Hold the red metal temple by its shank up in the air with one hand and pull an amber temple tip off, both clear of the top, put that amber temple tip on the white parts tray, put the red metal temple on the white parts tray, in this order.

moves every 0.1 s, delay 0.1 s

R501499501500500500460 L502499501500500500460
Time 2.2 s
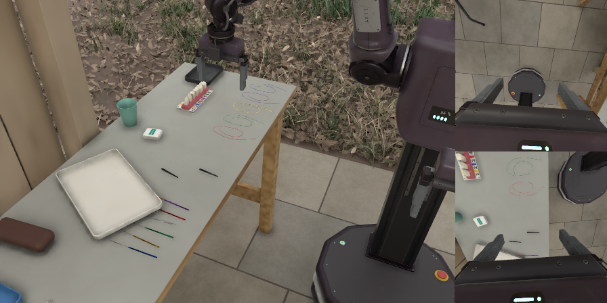C539 R494637498500600500591500458110e565547464 L591629365500600500409500542110e661559400

R501500499500499500460 L499501502500501501460
R499502496500497500460 L496503504499503503460
R497506492500494500500 L490506507498506505500
R494509488500491500460 L485508510497509507500
R492511484500489501460 L479510514496511509460
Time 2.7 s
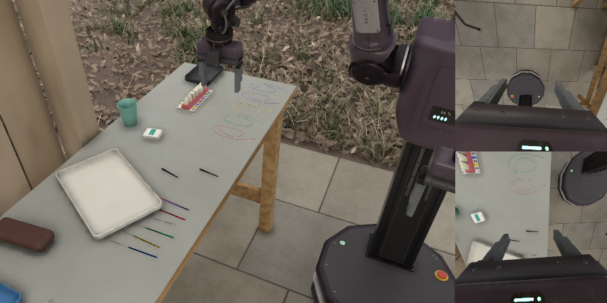C539 R493639495501600500593500464080e564548463 L587631367495600498412496548088e663560397

R490514481500487501460 L476512516496513511460
R489515479500485500460 L475512517496514512460e508514481
R489515478500484500500 L475511517496514512473
R489515478499484500500 L474511517496514512500
R488516479499485501500 L474512518496514512500
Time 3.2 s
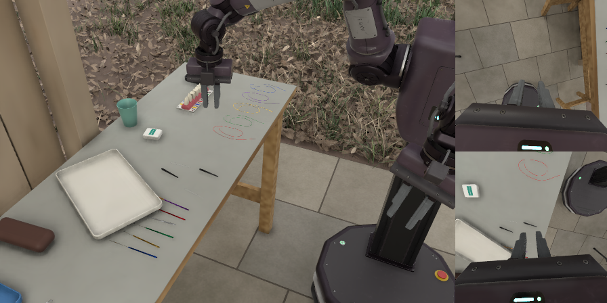C539 R486648484501600501600500490018e558552459 L573638376474596495429485569025e667565389

R488516480500485501500 L475512518496514512500
R489515479500484500500 L475511518496514512500
R489515478500484500500 L475511518497514512500e496511493
R489516478500485501500 L476511518496513512500
R489515479499485501500 L476511518496513512500
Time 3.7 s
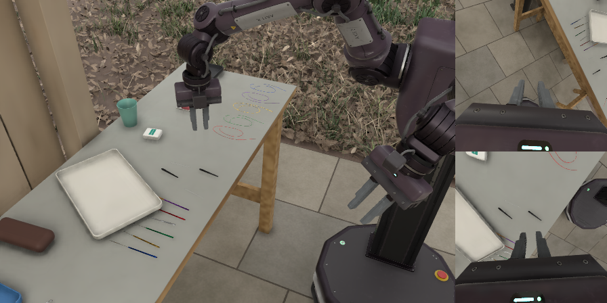C539 R479657472500600501598500520018e552559455 L558644385452588498455477586025e667571384

R489515479499485500500 L475511518496514512500
R489515479500485500500 L475511518496514512500
R488516478500485501500 L476511519496514512500e488515496
R489516478500485501500 L476511519496514512500e487515497
R489515478500484500500 L476511518496514512500e486517497
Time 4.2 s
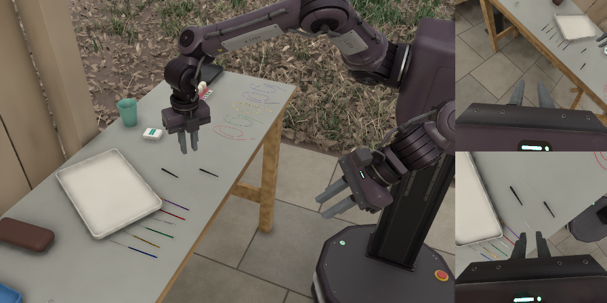C539 R472666460500600500588500548018e545566451 L543651396434575507484477596025e663578381

R489515479499484500500 L476511519496514512500
R488516479499485500500 L477511519496514512500
R488515479500485501500 L477510519496514512500
R489515479500485501500 L477510518496513511500
R490515478500485500500 L477511519496513512500e479522505
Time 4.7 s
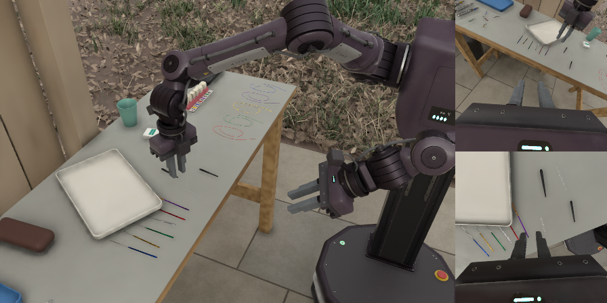C539 R465675448500600500570500571018e538576448 L529658406423561521515485598025e655589379

R489515479500485500500 L477510520496514512500
R490513481499486501500 L479510519496513511500
R492511484499488501500 L481509517496511510500
R494508488500491501500 L486506514497509508500
R496505492500494500500 L491504509498507506500
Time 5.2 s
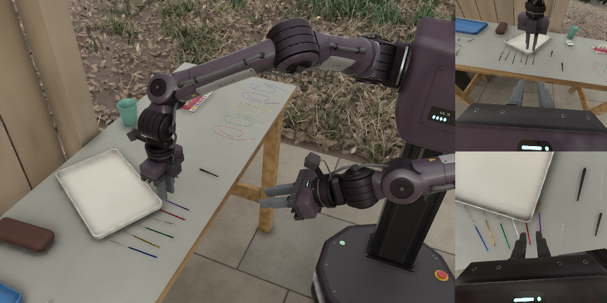C539 R459683437500600500549500587018e533586448 L517663416419547536539497592025e645601383

R499502495499496500500 L496502505499504504500
hold
hold
hold
hold
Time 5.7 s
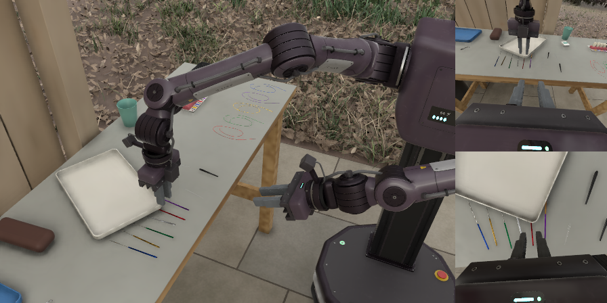C539 R457685435500600500545500589018e531589448 L515664417419544539544500590025e643605384

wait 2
R503498501 L502498501
L503498501
hold
R502499501
hold
R502501501
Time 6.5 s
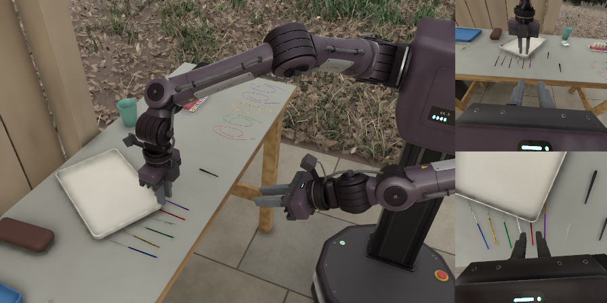C539 R458684435500600500545500589018e531589448 L515664417419544539544500590025e643605384

R501507501
R500514501
R499521501
R500524500
R501520500
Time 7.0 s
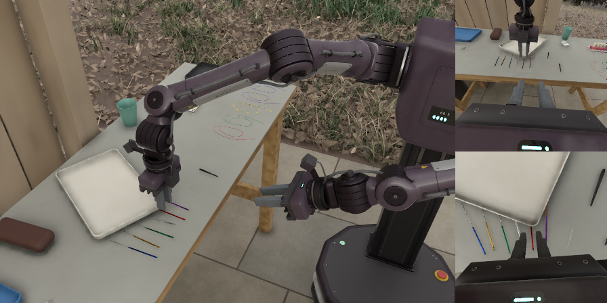C539 R457691435500600500545500589018e530593448 L515664417419544539544500590025e643605384

R502512501
R502505501
hold
hold
R502501501500500500482
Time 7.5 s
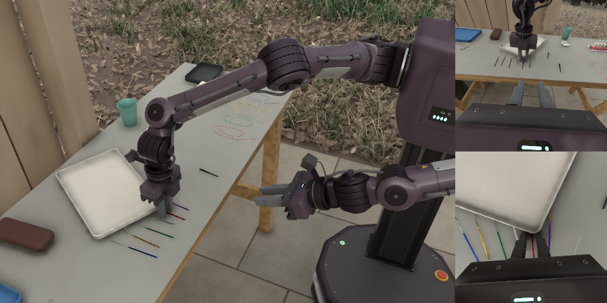C539 R457697435500600500545500589018e528597448 L515664417419544539544500590025e643605384

hold
hold
hold
hold
hold
hold
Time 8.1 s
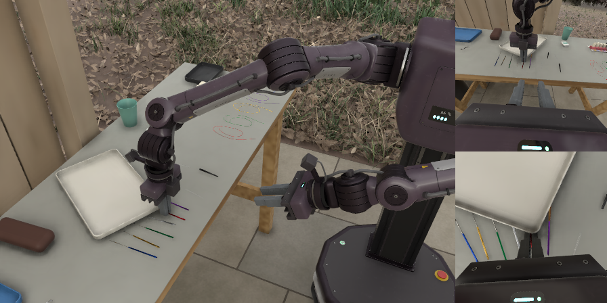C539 R457697436500600500545500589002e528597448 L515664418419544539544500590025e643605384

hold
R506501497500500500500
R512501494
R519500491
R523500490
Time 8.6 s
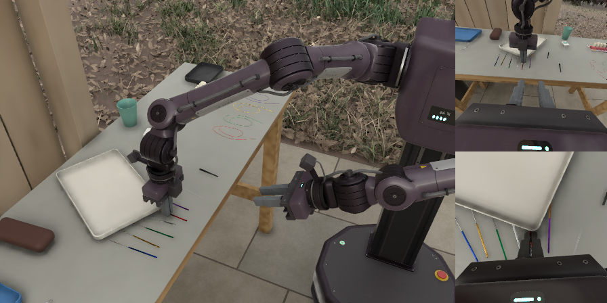C539 R459697434500600500545500589002e530596446 L515664418419544539544500590025e643605384

R521499491
R517499493
R509499497 L501499501
hold
R501499501
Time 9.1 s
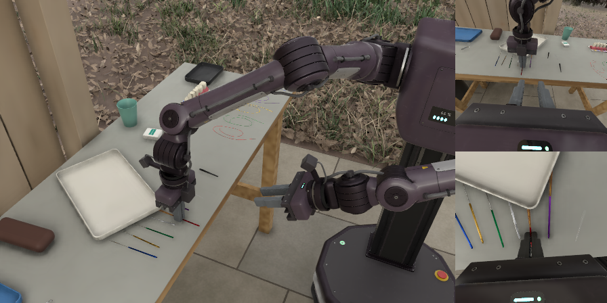C539 R466697430500600500545500589002e536592440 L515664417419544539544500590025e643605384

hold
hold
R509499497
R516499493
R525498489
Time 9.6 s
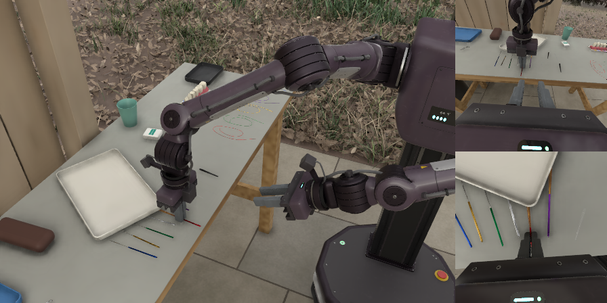C539 R468697430500600500545500589002e537592439 L515664418419544539544500590025e643605384

R530496486
R530484487
R530471489499500498500
R538468493496500492500
R546470496494499486500
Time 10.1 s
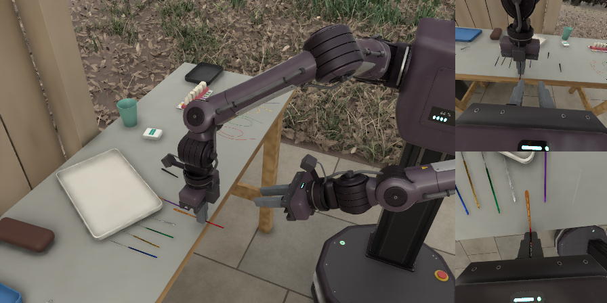C539 R484689423502600498545500589002e549583432 L515664417419544539544500590025e643605384

R549472498492499483500
R547473498492499483500
R539473498494499487500
R528472498496499491500
R516475499498499495500
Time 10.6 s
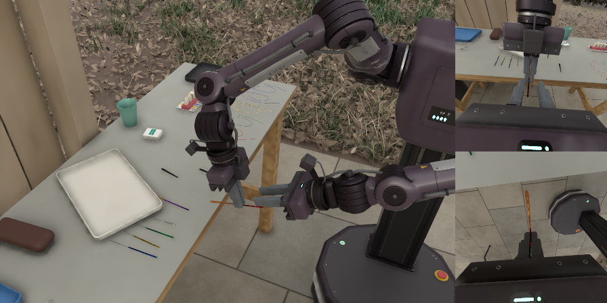C539 R507674421527595486544500590002e553569440 L515664418419544539544500590025e643605384

R507481500
R503489500500500499500
hold
hold
hold
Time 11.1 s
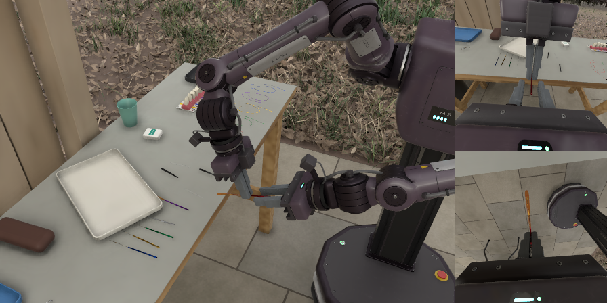C539 R509667421531594485544500590002e555565443 L515664417419544539544500590025e643605384

L502499501500500500474
hold
hold
hold
hold
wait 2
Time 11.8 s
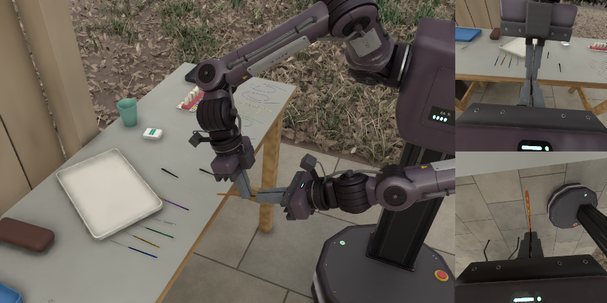C539 R509667421531594485544500590002e555565443 L515664418419544539544500590002e643605384

hold
R501499501500500500516
hold
hold
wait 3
R501499501500500501500
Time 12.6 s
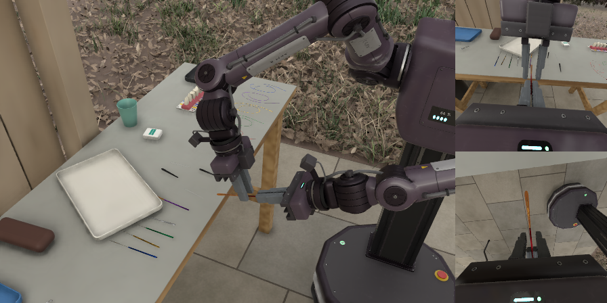C539 R509667421531594485544500590018e555565443 L515664417419544539544500590002e643605384

R498500502501500503500
R495502504502500506500
R492503505504500508500
R488504507505500510500
R485506508506500512500
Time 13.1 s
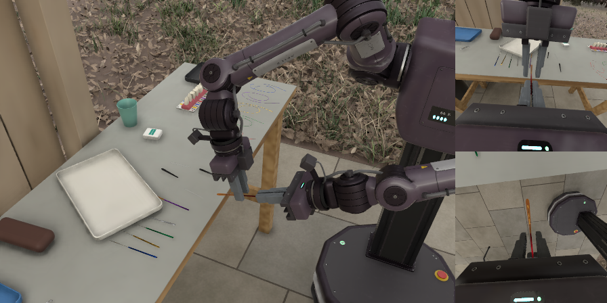C539 R506669422522597489544500590018e558565440 L515664418419544539544500590002e643605384

R485506509506500513500
R487504508505500512500
R489503506504500509500
R493502505503500506500
R497501503502500504500
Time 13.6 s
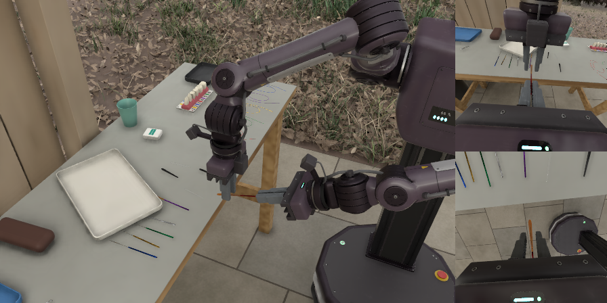C539 R498672426502600499544500590018e566569432 L515664417419544539544500590002e643605384

R499499502
hold
hold
hold
R502499500500500500482
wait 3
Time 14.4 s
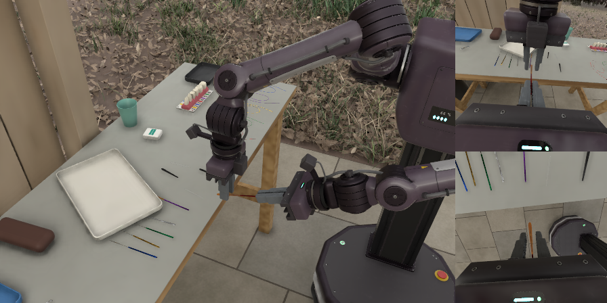C539 R497672427500600500544500590018e568570431 L515664418419544539544500590002e643605384

hold
hold
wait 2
R497501503
R492503505
R485505509
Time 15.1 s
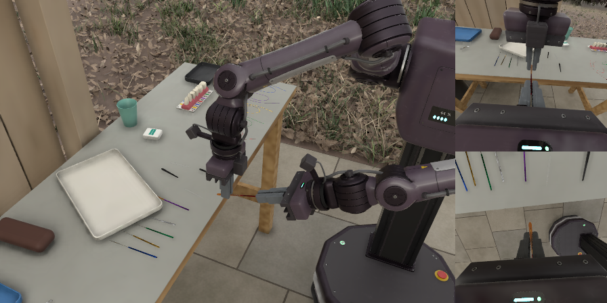C539 R497672427500600500544500590004e567570431 L515665418419544539544500590002e643605384

R480507511
R477508512
R476509513
R480508511 L503498499
R486505508
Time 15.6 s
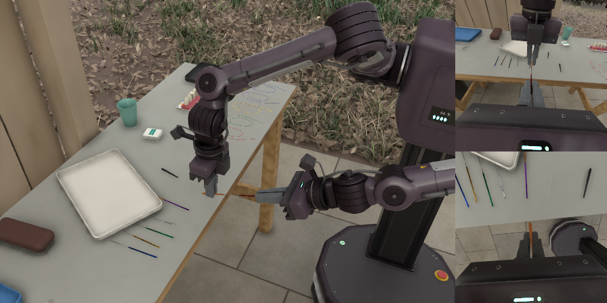C539 R486676432501600500544500590004e557574433 L515665418419544539544500590002e643605384

R494502504
hold
hold
hold
hold
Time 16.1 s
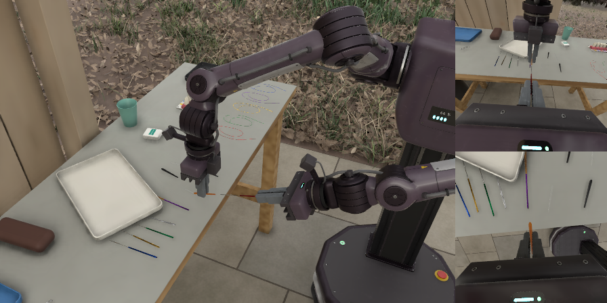C539 R482678434500600500544500590004e553576435 L515664417419544539544500590002e643605384

R494499504500499501500
R486500507501498503500
R476501511501497505500
R467502515502495506500
R459502518502494507500
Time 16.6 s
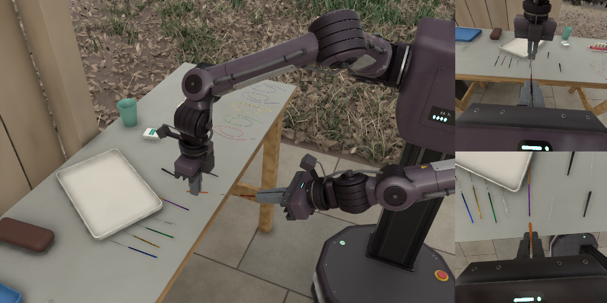C539 R476678436496600501541501591004e550578435 L515664417419544539544500590002e643605384

R454502520502493509500
R453502520502493509500
R454502520503493509500
R453502521503493509500
R453502520502493509500
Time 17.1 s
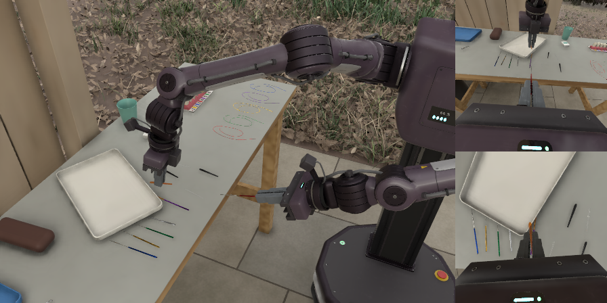C539 R451680447482598505529501596004e537587441 L515664417419544539544500590002e643605384

R454505520502493510500
R458509518502494509500
R473519512501496506500
R489527505
R498524501
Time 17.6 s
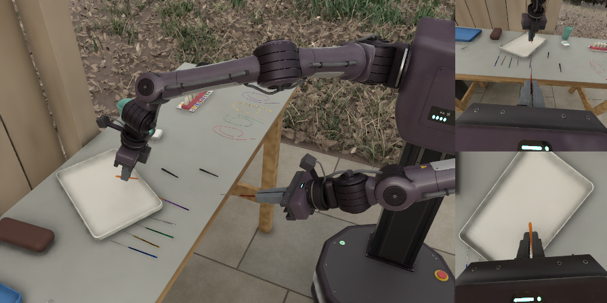C539 R428686457468594506518500598004e525599452 L515664418419544539544500590002e643605384

R502516499500500501500
R503507500
hold
hold
R502499501
